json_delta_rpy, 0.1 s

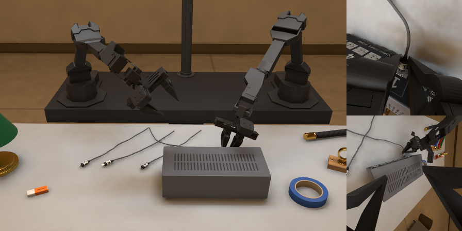R 504 -74 1029, -13 69 -72, -6 72 70, 66. L 464 122 829, 28 -35 -89, 7 94 -34, 13. Camera 1416 -50 1516, -87 -1 -50, -1 100 0

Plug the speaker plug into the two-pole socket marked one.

{"left": {"position": {"x": 0.5, "y": 0.0, "z": -0.1}, "rotation": {"roll": 0.0, "pitch": -0.1, "yaw": 0.2}, "grip": 0.12}}
